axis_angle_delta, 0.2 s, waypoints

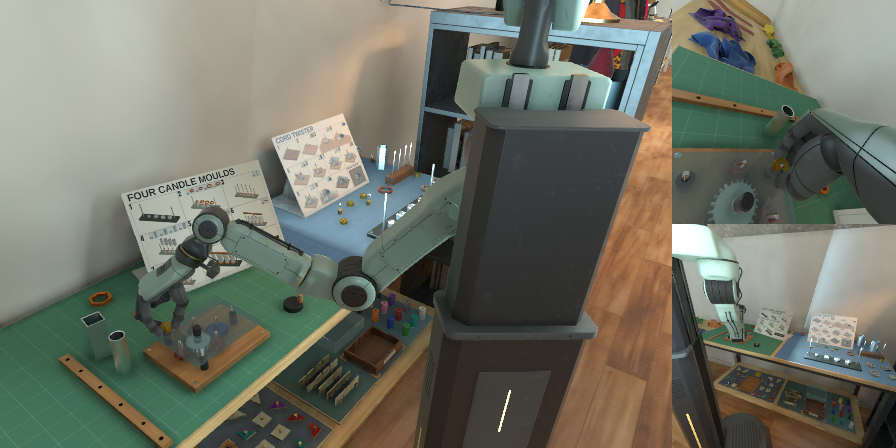R 93 685 76, 0 0 -100, -28 96 0, 16, tips 19 38 148, 31 73 150, 8 73 149, -14 50 69. Base. Camera -801 357 821, 88 -5 -47, -4 -100 3

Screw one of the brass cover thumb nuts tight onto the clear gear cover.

position: 0.0 0.0 -0.1; rotation: 0.01 -0.03 -1.00 18.0; gripper: 0.2; thumb: 0.5 3.0 -1.2; index: -0.3 -1.5 -0.6; middle: -0.1 -1.4 -0.6; ring: 0.0 0.1 -0.2
base: 0.0 0.0 0.0
